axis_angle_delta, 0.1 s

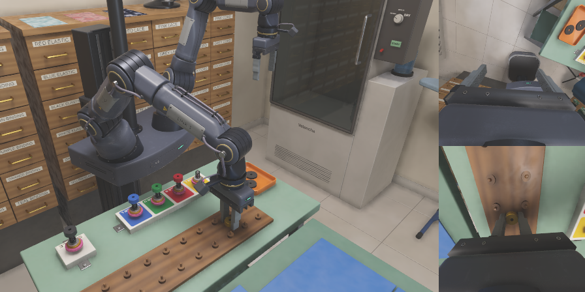R 606 -270 24, 0 0 -100, -96 26 0, 26. L 443 213 260, 0 0 -100, 0 -100 0, 110. Base. Camera 928 -832 624, -46 73 -50, 84 54 1

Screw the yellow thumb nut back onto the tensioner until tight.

right position: 0.0 0.0 2.2; rotation: -0.17 -0.23 0.96 1.6; gripper: 0.0
left position: 0.0 0.0 0.0; rotation: 0.74 -0.67 0.02 0.1
base: 0.0 0.0 0.0
